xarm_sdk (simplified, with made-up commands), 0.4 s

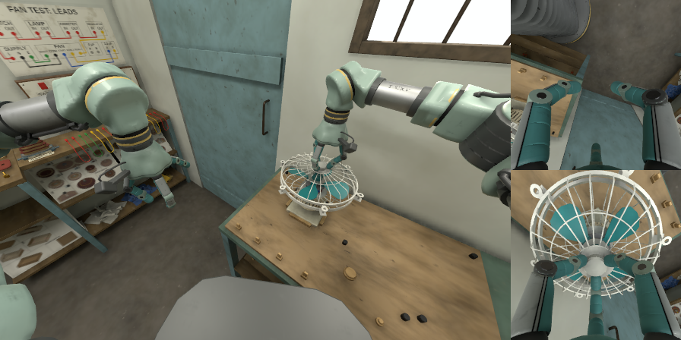R 571 -142 252, -1 -1 -100, 19 98 -1, 29, tips 0 -23 146, 19 11 145, -19 11 145. L 364 278 270, 0 0 -100, -38 92 0, 102, tips 0 34 146, 29 -17 146, -95 -55 130. Base. Camera 111 12 593, 76 10 -64, 13 -99 0
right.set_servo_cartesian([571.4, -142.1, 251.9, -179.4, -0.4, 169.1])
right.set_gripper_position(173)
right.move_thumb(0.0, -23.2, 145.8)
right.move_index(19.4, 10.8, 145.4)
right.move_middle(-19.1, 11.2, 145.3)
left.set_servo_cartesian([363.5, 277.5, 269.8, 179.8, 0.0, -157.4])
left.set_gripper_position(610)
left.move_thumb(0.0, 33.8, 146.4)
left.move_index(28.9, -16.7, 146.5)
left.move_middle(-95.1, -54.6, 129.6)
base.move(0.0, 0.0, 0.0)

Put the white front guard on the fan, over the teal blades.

right.set_servo_cartesian([571.0, -141.8, 242.9, -179.4, -0.4, 169.1])
right.set_gripper_position(84)
right.move_thumb(0.0, -7.0, 138.1)
right.move_index(1.4, -2.2, 135.4)
right.move_middle(-3.1, -0.8, 136.3)
left.set_servo_cartesian([363.4, 277.6, 269.8, 179.8, 0.1, -157.4])
left.move_thumb(0.0, 34.1, 146.2)
left.move_index(28.3, -16.3, 146.5)
left.move_middle(-95.1, -54.5, 129.6)
base.move(0.0, 0.1, 0.0)
